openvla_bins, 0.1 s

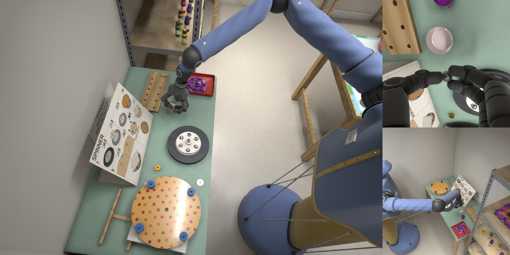R -99 -103 1244, -26 60 76, 93 37 2, 8, tips 0 -18 158, 15 13 159, -15 13 160. Base. Camera 1114, 6 -52 -85

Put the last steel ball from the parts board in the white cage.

139 141 122 136 116 102 0 128 128 128 128 128 128 128 128 128 128 128 128
